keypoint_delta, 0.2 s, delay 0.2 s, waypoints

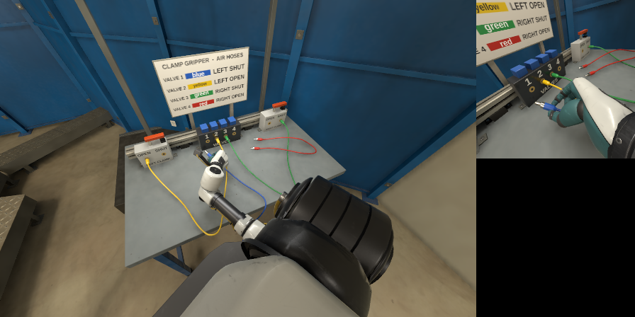R -129 613 541, -51 63 58, 69 -10 72, 3, tips 15 34 124, 16 59 125, 7 45 62, -10 43 56, -22 42 51. Base. Head -48 49. Camera 688, 0 76 65, 100 0 0

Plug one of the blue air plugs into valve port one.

R481491531536521507535524495t502520493i503482494m500500501r500500501l500500501 B500500500 E502500
